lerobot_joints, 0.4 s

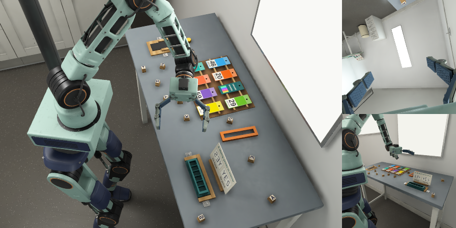R joints -41 42 -7 118 -56 89 -18, 391 -35 274, 7 -99 -14, 100 7 1, 138. Torso joints 433. Base. Camera 448 -629 1199, -9 57 -82, 99 14 0
{"j1.pos": -41.2, "j2.pos": 42.4, "j3.pos": -6.9, "j4.pos": 118.0, "j5.pos": -55.6, "j6.pos": 88.9, "j7.pos": -18.3, "grip.pos": 100, "t1.pos": 433.2, "forward.pos": 0.0, "left.pos": 0.0, "turn_left.pos": 0.0}

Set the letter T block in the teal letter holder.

{"j1.pos": -49.2, "j2.pos": 37.7, "j3.pos": -3.8, "j4.pos": 120.5, "j5.pos": -53.9, "j6.pos": 79.2, "j7.pos": 7.4, "grip.pos": 100, "t1.pos": 433.2, "forward.pos": -0.2, "left.pos": 0.0, "turn_left.pos": 0.0}
